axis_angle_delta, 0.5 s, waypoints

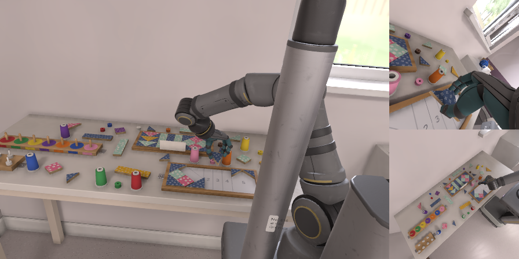R 389 212 89, 5 -9 -100, 46 -88 10, 34, tips 14 15 105, 20 61 106, 6 62 105. Base. Camera -373 271 567, 89 3 -46, 7 -100 7

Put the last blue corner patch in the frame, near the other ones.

position: 1.1 5.3 -5.1; rotation: -0.07 -0.05 1.00 16.1; gripper: 1.8; thumb: -0.1 0.3 0.0; index: 0.0 -0.2 -0.1; middle: 0.0 0.0 -0.1
base: 0.0 0.0 0.0
